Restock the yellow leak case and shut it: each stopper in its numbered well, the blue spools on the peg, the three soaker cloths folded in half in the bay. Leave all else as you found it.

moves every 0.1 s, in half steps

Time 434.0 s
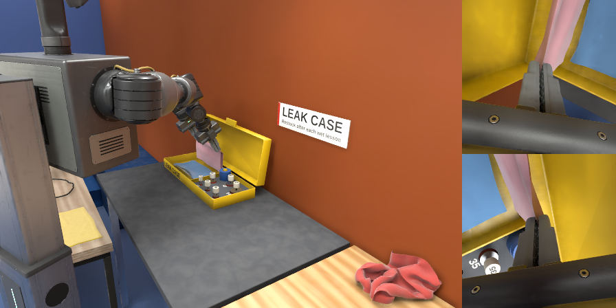C520 R485620601541588525575452546002e460541526 L458620646541587525425548455003e386539585

hold
hold
hold
hold
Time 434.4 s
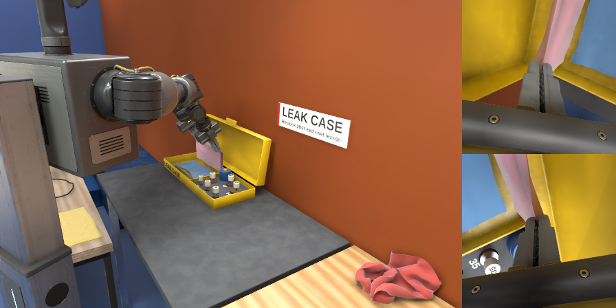C520 R485620601541588525575452546002e460541526 L458620646542587525425548455003e386539585

R497516497 L497516497
R493532496 L493532496
R483542491 L483542491
R476538487500502500500 L476538487500500500500
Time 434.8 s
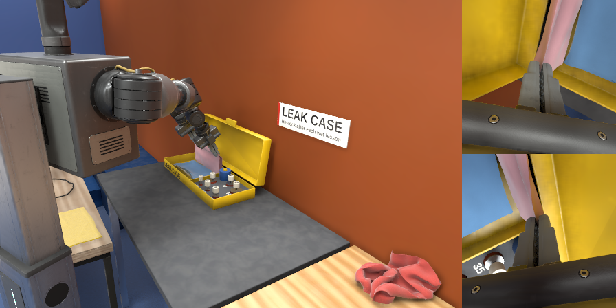C520 R483626600541587525575452546002e458545526 L456626645541588525425548455002e385542586

R468536482499502501500 L469534483499500501500
R466534477497500503500 L468534479497500503500
R466532477497500506500 L466532477497500506500
R468532479496500507500 L465532476496500507500
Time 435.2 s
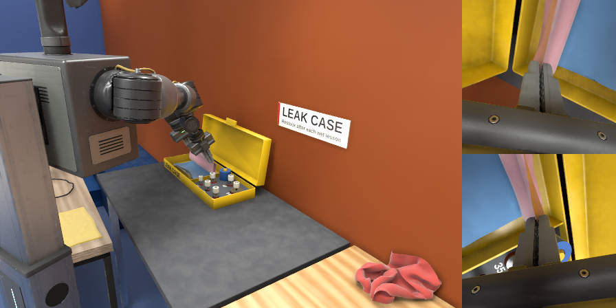C520 R477633596539589523576454546002e460547525 L450633640539589524424546454002e378543589

R466534480496500507500 L466532477
R466532480497500506500 L465534482497500506500
R466532480497500506500 L466534480497502506500
R466534477497500506500 L466532480496500507500
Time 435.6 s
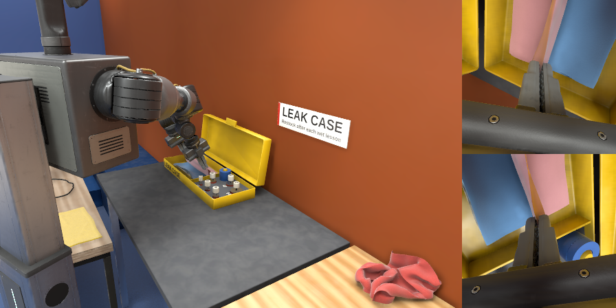C520 R471639593536591522578458547002e460550525 L444639637536591522422542453002e373545591

R466534477496500507500 L466532477496500507500e486500506
R463530477496500507500 L463532477496500507500e484502507
R463528477496500507500 L465528479496500507500
R465526479496500507500 L466526480496500507500
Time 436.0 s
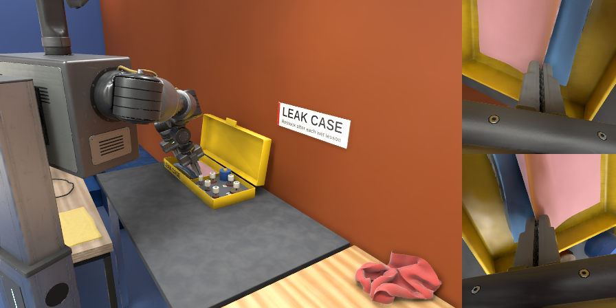C520 R463646588531593519580463548002e459553524 L436645632531593519420537452002e370546593

R476520484 L475520483496500504500
R484512490497500503500 L483514489497500503500
R492506494
R497502497499500501500
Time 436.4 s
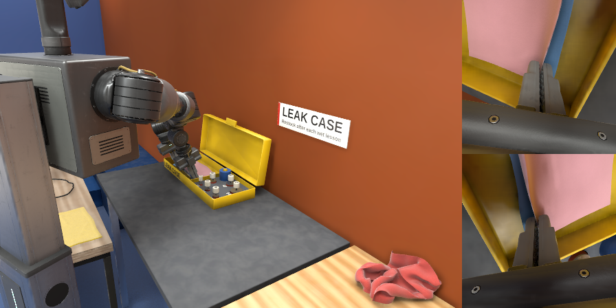C520 R460648586530594517580466548002e458555524 L433648631530594518420535451002e368546593

hold
hold
hold
R500500500500500500514 L499500499500500500514
hold
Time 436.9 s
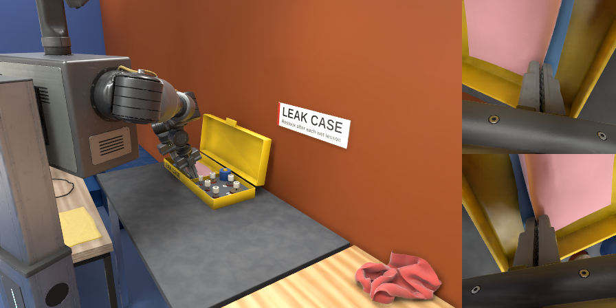C520 R460648586529594517581466549004e458555524 L433648630530594518420535451002e368546593

hold
hold
hold
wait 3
R497486497 L496482499
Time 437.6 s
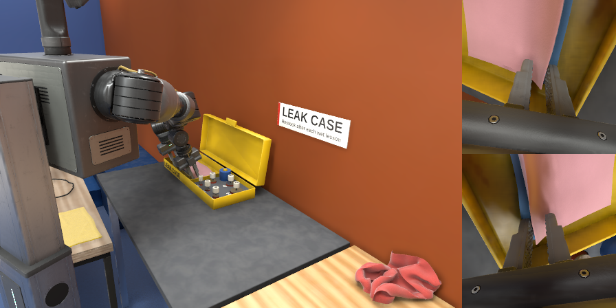C520 R460648586529594517581466549016e458555524 L433648630530594518420535451016e368546593

R493472496 L492462494
R490456493 L486436491500500503500
R486444489 L483422486499502504500
R484432487499500504500 L487408482500506506500
